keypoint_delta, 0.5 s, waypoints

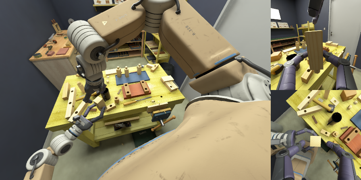R -204 376 293, -29 94 18, 53 0 85, 60, tips 0 -39 146, 0 38 147. L -209 474 289, 53 0 85, 85 0 -53, 31, tips 0 24 146, 0 -24 146. Base. Head -40 48. Camera 1573, 0 74 67, 100 0 0

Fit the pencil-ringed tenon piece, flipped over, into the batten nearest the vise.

R493535500513503509501501489t500507500i500493500 L500500500487500508512500492t500473488i500538482 B500500500
